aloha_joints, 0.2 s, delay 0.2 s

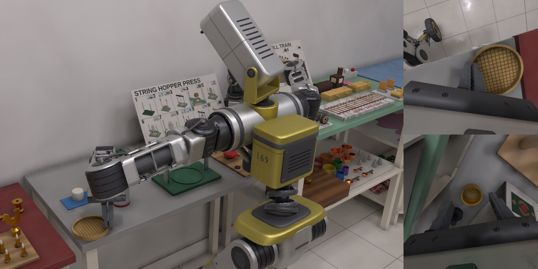R joints 98 46 -118 66 -75 72 152, 540 -361 47, 0 0 -100, -70 71 0, 72. L joints 102 99 -123 126 76 -90 -1, 226 426 19, -23 13 -97, 50 87 0, 3. Torso joints 325. Base. Camera -841 935 854, 71 -57 -42, -62 -79 3
[1.787, 1.728, -2.146, 2.200, 1.327, -1.564, -0.010, 0.03, 1.702, 0.796, -2.051, 1.148, -1.315, 1.258, 2.651, 0.66, 0.325, 0.000, 0.000, 0.000]

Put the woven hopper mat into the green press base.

[1.821, 1.715, -2.050, 2.284, 1.432, -1.678, 0.138, 0.00, 1.701, 0.795, -2.051, 1.146, -1.314, 1.259, 2.649, 0.66, 0.325, 0.000, 0.000, 0.000]
